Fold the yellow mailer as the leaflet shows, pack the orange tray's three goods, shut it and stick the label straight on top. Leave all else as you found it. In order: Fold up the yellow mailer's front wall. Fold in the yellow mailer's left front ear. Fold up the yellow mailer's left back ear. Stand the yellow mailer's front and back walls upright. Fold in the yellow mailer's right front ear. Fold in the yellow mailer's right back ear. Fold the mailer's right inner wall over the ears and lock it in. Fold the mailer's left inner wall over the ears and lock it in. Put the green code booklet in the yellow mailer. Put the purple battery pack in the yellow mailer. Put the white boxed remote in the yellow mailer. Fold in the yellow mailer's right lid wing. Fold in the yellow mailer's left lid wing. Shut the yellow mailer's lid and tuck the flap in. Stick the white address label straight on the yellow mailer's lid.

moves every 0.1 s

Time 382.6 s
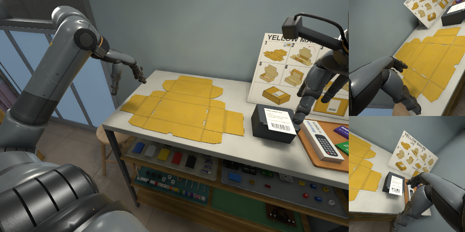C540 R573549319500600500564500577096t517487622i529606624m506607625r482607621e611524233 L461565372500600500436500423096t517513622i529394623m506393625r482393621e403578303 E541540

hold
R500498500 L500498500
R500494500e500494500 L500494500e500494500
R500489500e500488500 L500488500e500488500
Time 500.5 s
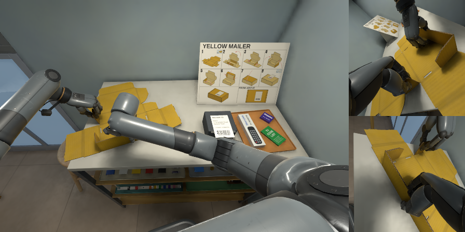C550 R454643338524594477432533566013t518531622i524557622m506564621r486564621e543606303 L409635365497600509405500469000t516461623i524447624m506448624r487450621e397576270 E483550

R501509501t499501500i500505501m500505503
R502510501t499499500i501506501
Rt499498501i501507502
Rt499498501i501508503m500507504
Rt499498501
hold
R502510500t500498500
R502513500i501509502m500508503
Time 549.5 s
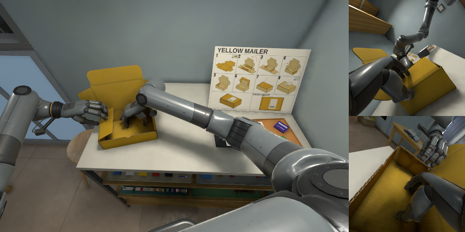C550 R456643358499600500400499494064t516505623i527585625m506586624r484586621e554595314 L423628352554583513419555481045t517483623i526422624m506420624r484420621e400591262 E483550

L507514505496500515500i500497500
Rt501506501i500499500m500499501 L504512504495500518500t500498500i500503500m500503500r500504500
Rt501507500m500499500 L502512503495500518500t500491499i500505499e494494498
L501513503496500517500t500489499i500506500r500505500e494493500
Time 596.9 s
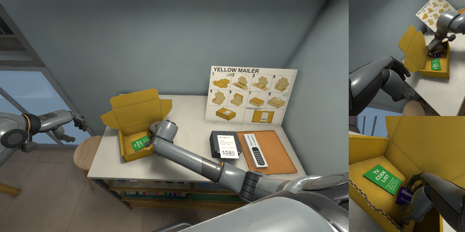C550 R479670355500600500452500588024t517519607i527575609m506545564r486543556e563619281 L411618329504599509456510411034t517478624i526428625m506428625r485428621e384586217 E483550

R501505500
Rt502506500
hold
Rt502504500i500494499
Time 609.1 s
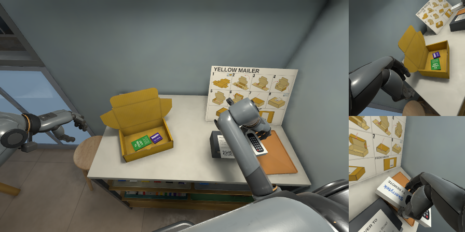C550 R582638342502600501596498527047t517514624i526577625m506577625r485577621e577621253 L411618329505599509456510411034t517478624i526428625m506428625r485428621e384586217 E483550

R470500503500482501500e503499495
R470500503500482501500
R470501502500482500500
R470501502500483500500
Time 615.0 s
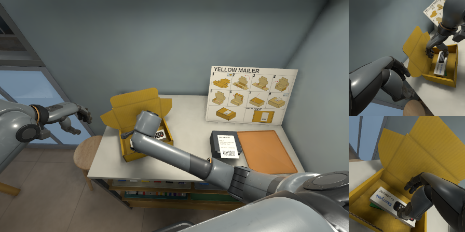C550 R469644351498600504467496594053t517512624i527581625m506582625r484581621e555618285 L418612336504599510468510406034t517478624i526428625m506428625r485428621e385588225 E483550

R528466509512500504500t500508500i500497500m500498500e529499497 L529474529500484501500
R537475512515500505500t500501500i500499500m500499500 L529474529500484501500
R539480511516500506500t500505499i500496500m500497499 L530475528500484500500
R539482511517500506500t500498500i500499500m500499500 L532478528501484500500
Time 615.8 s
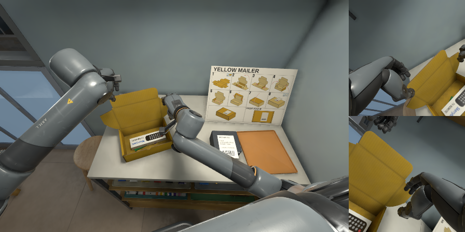C550 R497623366483587546471451582049t517514624i527580625m506580625r484580621e584615273 L446596362499600510515510402034t517478624i526428625m506428625r485428621e402589265 E483550

R516497540508500503500e505494511 L540502524500486500500
R508503534506500502500 L535502521501489500500
R500513521 L525502515501492501500
R496519509 L514500508500495500500
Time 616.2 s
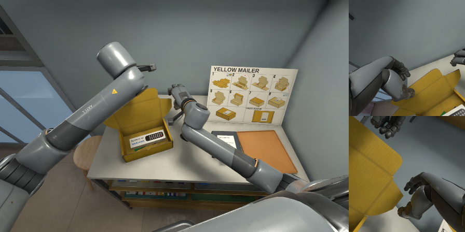C550 R501625379481582553472443578049t517514624i527580625m506580625r484580621e583614276 L461597370496599510532510406034t517478624i526428625m506428625r485428621e415586278 E483550

R493520501501500500500 L505499501
R494517498 L501499499501500500500
hold
R500502500
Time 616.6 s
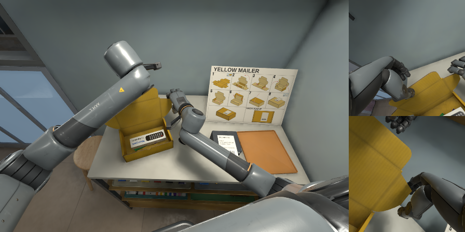C550 R499632380481582554472443577049t517514624i527580625m506580625r484580621e580616275 L463597371496599510533511406034t517478624i526428625m506428625r485428621e418586279 E483550

L500501500
hold
hold
L500508500
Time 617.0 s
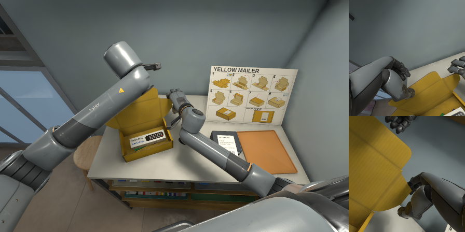C550 R499632380481582554472443577049t517514624i527580625m506580625r484580621e580616275 L463597371496599510533511406034t517478624i526428625m506428625r485428621e417586279 E483550

L500517500
L500525500
L500529500
L500531500
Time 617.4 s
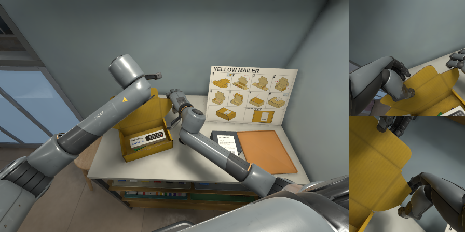C550 R499632380481582554472443577049t517514624i527580625m506580625r484580621e580616275 L463607371496599510533511406034t517478624i526428625m506428625r485428621e417590276 E483550

L500531499
L501525499
L501519500
L500510500
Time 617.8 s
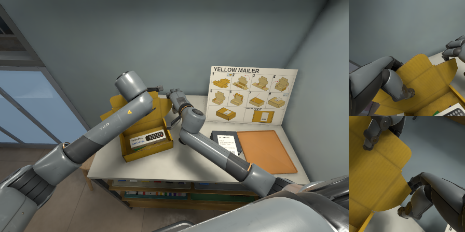C550 R499632380481582554472443577049t517514624i527580625m506580625r484580621e580616275 L463618371496599510533511406034t517478624i526428625m506428625r485428621e418594273 E483550

hold
hold
Lt500496500i500503500m500503500r500503500
Lt500494500i499505500m500505500r500505500
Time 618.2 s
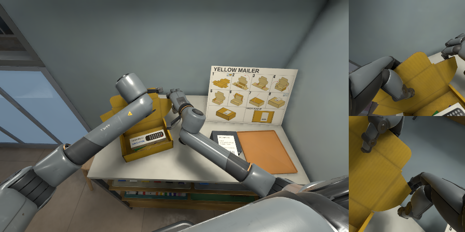C550 R499632380481582554472443577049t517514624i527580625m506580625r484580621e580616275 L463619371496599510533511406031t517477624i526430625m506429625r485429621e418594273 E483550

Lt500494500i499505500m500505500r500505500
Lt500495500i499506500m500505500r500506500
Lt500495500i499506500m500505500r500506500
Lt500495500i499506500m500505500r500506500
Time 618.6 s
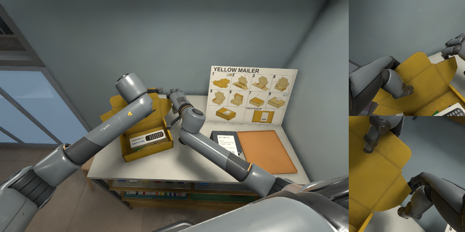C550 R499632380481582554472443577049t517514624i527580625m506580625r484580621e580616275 L463619371496599510533511406017t517470624i525437625m506436625r486437621e418594273 E483550

Lt500495500i499506500m500505500r501506500
Lt500495500i499506500m500505500r501506500
Lt500495500i499506500m500505500r501506500
Lt500495500i499506500m500506500r501506500
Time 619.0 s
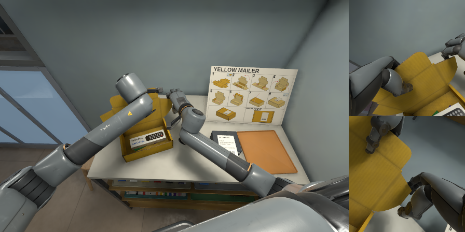C550 R499632380481582554472443577049t517514624i527580625m506580625r484580621e580616275 L463619371496599510533511406005t517464624i524444625m506442625r487444621e418594273 E483550

Lt500495500i499506500m500506500r500506500
Lt500494500m500506500
Lt500493498i500505498m500501499r500502499
Lt502481492i499511495m500503497r500504498
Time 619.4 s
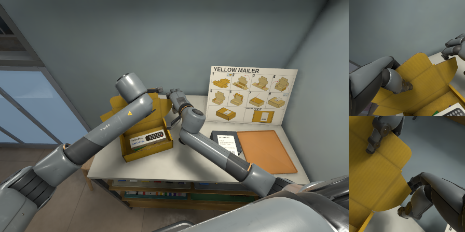C550 R499632380481582554472443577049t517514624i527580625m506580625r484580621e580616275 L463619371496599510533511406000t517463625i524447625m506446625r487447622e418594273 E483550

Lt504471486i499516492m500506496r500506497
Lt504469484i499518491m500507496
L500500500i498519491m500508496
L500502500t505470485
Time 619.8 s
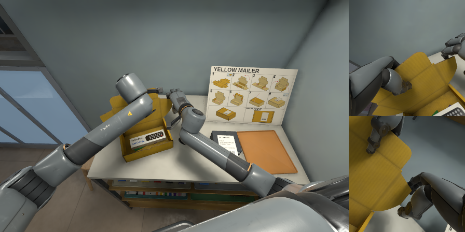C550 R499632380481582554472443577049t517514624i527580625m506580625r484580621e580616275 L463620371496599510533511406000t516461623i524447625m506447624r487447621e418594273 E483550

L500505501
L500508501t505470486
L500511500
L500511500e499501499
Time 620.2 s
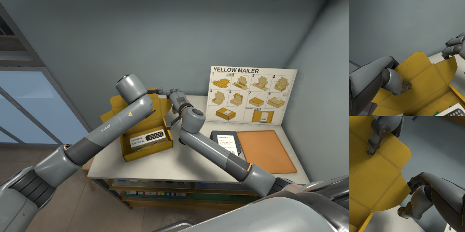C550 R499632381481582554472442577049t517514624i527580625m506580625r484580621e579617275 L463620372496599511533512406000t516460623i524447625m506447624r487447621e418595274 E483550

Le499500500
L500511501
hold
R499501501
R498502495
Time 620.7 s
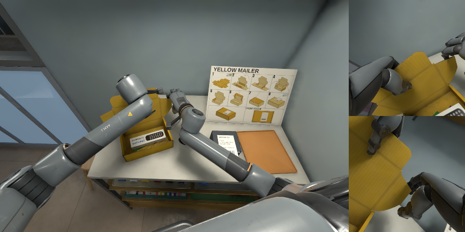C550 R499632381481582554472442577049t517514624i527580625m506580625r484580621e579617275 L463620372496599511533512406000t516460623i524447625m506447624r487447621e417594274 E483550

R497504489
R499503484
R502502479e508501484
R499501477e508501483
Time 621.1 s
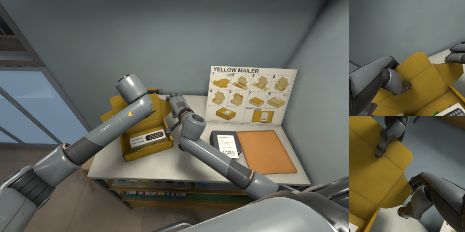C550 R499632373481582554473442577050t517514624i527582624m506580625r484580621e581618270 L463620372496599511533512406000t516461623i524448625m506447624r487447621e417594274 E483550

R495501478e503502484
R489502479i500496500
R483502482
R478501488
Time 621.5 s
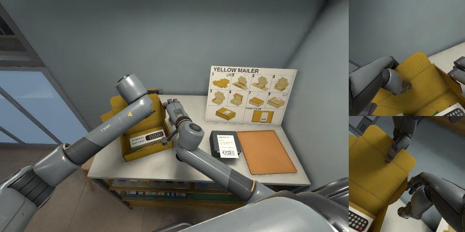C550 R495632364481582554473442577050t517514624i527581624m506580625r484580621e580619264 L463620372496599511533512406000t516461623i524448625m506447624r487447621e417594274 E483550

R475501493i500497501
R474501500
R474501505
R478501510
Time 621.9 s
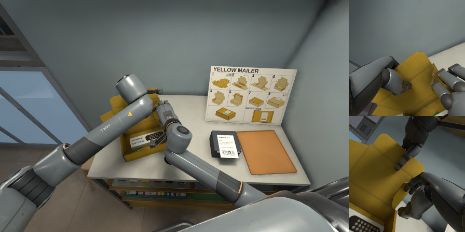C550 R485632362481582554473442577048t517514624i526576625m506580625r484580621e572621266 L463620372496599511533512406000t516461623i524448625m506447624r487447621e417594274 E483550

R484502511i500502500e489500514
R498501503i500503500
R514500493i500503499 L501510500
R528497485m500501500 L501505498
